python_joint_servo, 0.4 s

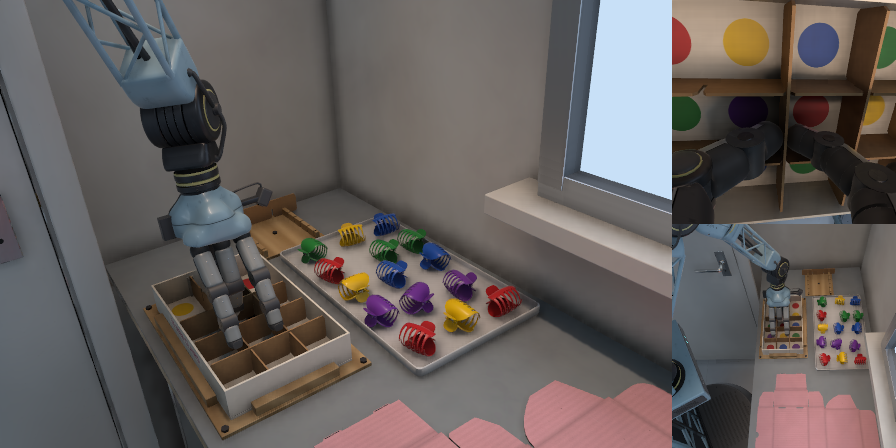R joints -17 32 -2 119 -8 36 141, 583 114 48, -8 -12 -99, -49 -86 15, 1, tips 0 -13 175, 30 96 175, 0 11 178, -30 99 175. Torso joints 459. Base. Camera 47 -392 527, 77 45 -46, 47 -88 -8
arm.servo_j([-0.296, 0.552, -0.037, 2.072, -0.135, 0.630, 2.467])
arm.gripper.move(0.001)
arm.move_thumb(0.000, -0.013, 0.175)
arm.move_index(0.030, 0.096, 0.175)
arm.move_middle(0.000, 0.011, 0.178)
arm.move_ring(-0.030, 0.099, 0.175)
torso.move(0.459)
base.move(0.000, 0.000, 0.000)

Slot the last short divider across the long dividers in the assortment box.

arm.servo_j([-0.295, 0.552, -0.036, 2.073, -0.134, 0.629, 2.466])
arm.gripper.move(0.014)
arm.move_thumb(0.000, -0.019, 0.176)
arm.move_index(0.030, 0.118, 0.161)
arm.move_middle(0.000, 0.018, 0.178)
arm.move_ring(-0.030, 0.120, 0.161)
